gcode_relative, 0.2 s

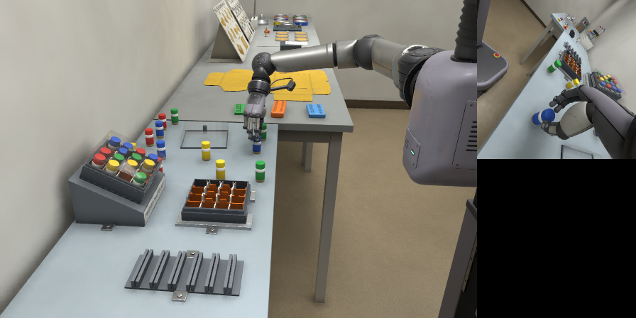R 424 -394 56, -1 0 -100, 26 97 0, 26, tips 12 20 104, 20 59 106, 5 58 105, -8 34 55. Base. Camera 367 752 533, 9 -90 -43, -100 -9 0

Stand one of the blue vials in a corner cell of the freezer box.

G91 G1 X0.5 Y0.4 Z-1.0 A0.0 B0.0 C0.0 S25.5
